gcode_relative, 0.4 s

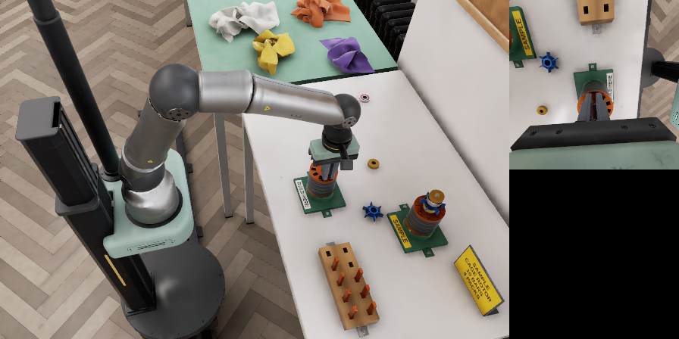R 507 -119 129, 0 0 -100, -100 2 0, 7. Base. Camera 176 -701 976, 14 60 -79, 97 -23 0

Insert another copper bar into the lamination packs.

G91 G1 X0.0 Y-0.1 Z-4.9 A0.0 B0.0 C0.0 S22.1
